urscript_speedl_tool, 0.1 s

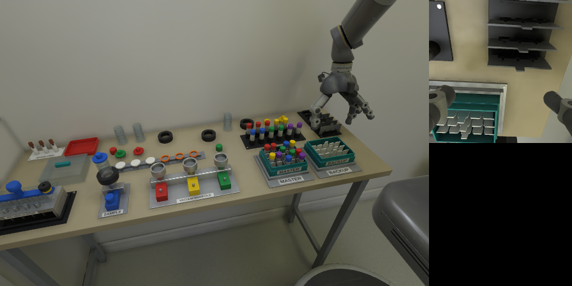R 406 480 705, 4 98 -19, 98 0 20, 110, tips 0 -68 176, 30 124 157, 0 65 178, -30 124 157. Base. Camera 554, -2 62 78, 100 4 0

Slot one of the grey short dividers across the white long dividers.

speedl(in_tool([0.060, 0.053, 0.091, 0.02, 0.38, 0.04]), a=5)
rq_move(69)
set_thumb([0.000, 0.000, 0.000])
set_index([0.000, 0.000, 0.000])
set_middle([0.000, 0.000, 0.000])
set_ring([0.000, 0.000, 0.000])
set_base([0.000, 0.000, 0.00])
